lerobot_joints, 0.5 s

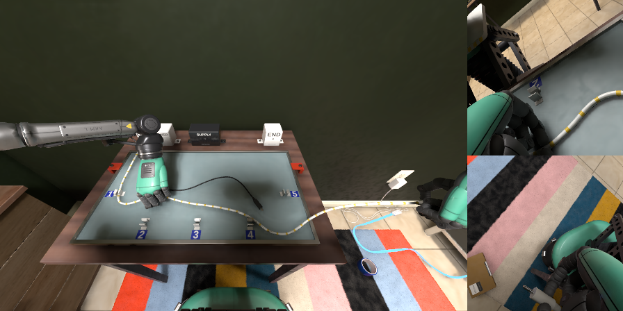R joints 128 107 -110 128 -91 104 22, 343 -432 91, 53 0 -85, -85 -1 -53, 0, tips 18 36 106, 19 57 107, 6 45 63, -10 43 56, -22 41 51. L joints 108 50 -116 96 -59 94 48, 403 233 -4, -1 0 -100, 99 13 -1, 0, tips 17 -35 107, 19 -53 108, 6 -44 74, -10 -40 66, -21 -39 59. Torso joints 191. Base. Head 0 35. Camera 170 0 430, 69 0 -72, 0 -100 0
{"right_j1.pos": 128.0, "right_j2.pos": 107.2, "right_j3.pos": -110.2, "right_j4.pos": 128.0, "right_j5.pos": -91.3, "right_j6.pos": 104.0, "right_j7.pos": 21.8, "right_grip.pos": 0, "right_thumb_x.pos": 17.8, "right_thumb_y.pos": 35.6, "right_thumb_z.pos": 105.6, "right_index_x.pos": 18.6, "right_index_y.pos": 56.8, "right_index_z.pos": 107.0, "right_middle_x.pos": 6.5, "right_middle_y.pos": 45.1, "right_middle_z.pos": 62.9, "right_ring_x.pos": -10.5, "right_ring_y.pos": 43.2, "right_ring_z.pos": 56.2, "right_little_x.pos": -22.0, "right_little_y.pos": 41.4, "right_little_z.pos": 51.4, "left_j1.pos": 107.6, "left_j2.pos": 49.7, "left_j3.pos": -116.0, "left_j4.pos": 96.2, "left_j5.pos": -59.1, "left_j6.pos": 93.5, "left_j7.pos": 47.8, "left_grip.pos": 0, "left_thumb_x.pos": 17.4, "left_thumb_y.pos": -34.8, "left_thumb_z.pos": 106.7, "left_index_x.pos": 18.9, "left_index_y.pos": -53.3, "left_index_z.pos": 107.7, "left_middle_x.pos": 6.0, "left_middle_y.pos": -43.7, "left_middle_z.pos": 73.8, "left_ring_x.pos": -9.7, "left_ring_y.pos": -40.0, "left_ring_z.pos": 66.1, "left_little_x.pos": -21.4, "left_little_y.pos": -38.8, "left_little_z.pos": 59.3, "t1.pos": 190.5, "forward.pos": 0.0, "left.pos": 0.0, "turn_left.pos": 0.0, "pan.pos": 0.1, "tilt.pos": 35.2}

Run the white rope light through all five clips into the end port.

{"right_j1.pos": 128.0, "right_j2.pos": 107.1, "right_j3.pos": -110.2, "right_j4.pos": 128.0, "right_j5.pos": -91.3, "right_j6.pos": 104.0, "right_j7.pos": 21.8, "right_grip.pos": 0, "right_thumb_x.pos": 20.1, "right_thumb_y.pos": 52.4, "right_thumb_z.pos": 96.7, "right_index_x.pos": 22.7, "right_index_y.pos": 39.7, "right_index_z.pos": 94.3, "right_middle_x.pos": 6.5, "right_middle_y.pos": 44.4, "right_middle_z.pos": 62.8, "right_ring_x.pos": -10.2, "right_ring_y.pos": 43.1, "right_ring_z.pos": 55.9, "right_little_x.pos": -21.4, "right_little_y.pos": 41.2, "right_little_z.pos": 52.1, "left_j1.pos": 109.5, "left_j2.pos": 50.7, "left_j3.pos": -114.9, "left_j4.pos": 97.5, "left_j5.pos": -58.0, "left_j6.pos": 95.7, "left_j7.pos": 48.9, "left_grip.pos": 0, "left_thumb_x.pos": 17.4, "left_thumb_y.pos": -40.6, "left_thumb_z.pos": 106.4, "left_index_x.pos": 19.9, "left_index_y.pos": -47.9, "left_index_z.pos": 106.9, "left_middle_x.pos": 5.7, "left_middle_y.pos": -44.0, "left_middle_z.pos": 73.9, "left_ring_x.pos": -9.8, "left_ring_y.pos": -40.0, "left_ring_z.pos": 66.1, "left_little_x.pos": -21.0, "left_little_y.pos": -38.9, "left_little_z.pos": 59.0, "t1.pos": 190.5, "forward.pos": 0.0, "left.pos": 0.0, "turn_left.pos": 0.0, "pan.pos": 0.2, "tilt.pos": 35.2}
